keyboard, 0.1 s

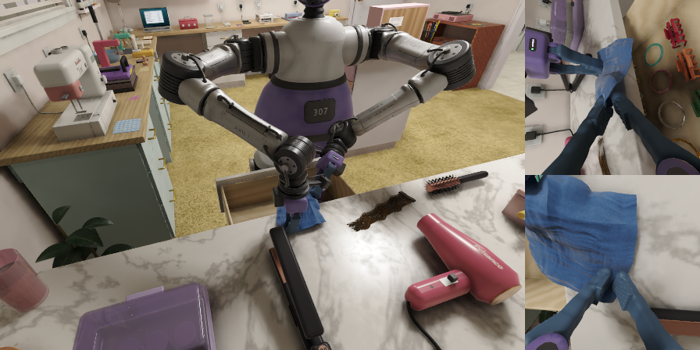R 57 509 447, 0 100 1, 12 1 -99, 3. L 131 491 548, -48 43 -77, -24 78 59, 1. Camera 694, -2 61 79, 100 3 0

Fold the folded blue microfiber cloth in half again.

R> d2 s6 q2 z4 L> s1
